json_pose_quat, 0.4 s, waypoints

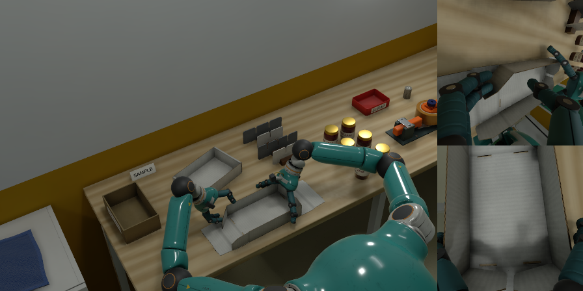R 530 -92 18, 1 48 -88, 100 -6 -2, 126, tips 0 -102 125, 12 102 129, -12 103 128. L 586 78 60, -2 -61 -79, -2 -79 61, 58, tips 0 38 146, 12 -37 146, -12 -37 147. Camera -514 709 1444, 66 -37 -65, -54 -84 -6
{"right": {"position": [0.530, -0.092, 0.018], "rotation": [0.177, -0.707, -0.662, -0.175], "gripper": 0.126, "thumb": [0.000, -0.102, 0.125], "index": [0.012, 0.102, 0.129], "middle": [-0.012, 0.103, 0.128]}, "left": {"position": [0.586, 0.078, 0.060], "rotation": [0.324, 0.946, -0.014, -0.005], "gripper": 0.058, "thumb": [0.000, 0.038, 0.146], "index": [0.012, -0.037, 0.146], "middle": [-0.012, -0.037, 0.147]}}

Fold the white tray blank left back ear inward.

{"right": {"position": [0.530, -0.090, 0.005], "rotation": [0.182, -0.706, -0.662, -0.176], "thumb": [0.000, -0.101, 0.126], "middle": [-0.012, 0.101, 0.130]}, "left": {"position": [0.557, 0.032, 0.058], "rotation": [0.325, 0.946, -0.015, -0.008]}}
